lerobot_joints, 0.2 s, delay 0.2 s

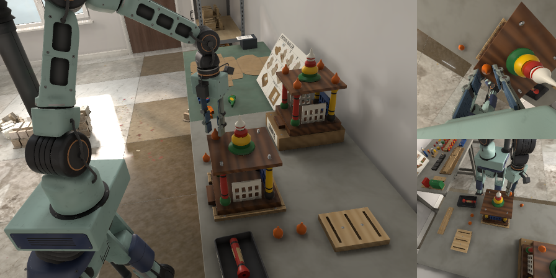R joints -79 23 -45 109 20 55 142, 361 295 228, 0 0 -100, 88 -47 0, 36. Torso joints 405. Base. Camera 471 -565 765, -13 82 -55, 99 9 -10
{"j1.pos": -78.5, "j2.pos": 23.4, "j3.pos": -45.0, "j4.pos": 109.3, "j5.pos": 20.2, "j6.pos": 55.3, "j7.pos": 142.1, "grip.pos": 26, "t1.pos": 405.2, "forward.pos": 0.0, "left.pos": 0.0, "turn_left.pos": 0.0}

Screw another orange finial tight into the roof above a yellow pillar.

{"j1.pos": -78.1, "j2.pos": 21.3, "j3.pos": -35.7, "j4.pos": 103.1, "j5.pos": 14.4, "j6.pos": 59.9, "j7.pos": 116.6, "grip.pos": 35, "t1.pos": 405.2, "forward.pos": 0.0, "left.pos": 0.0, "turn_left.pos": 0.0}
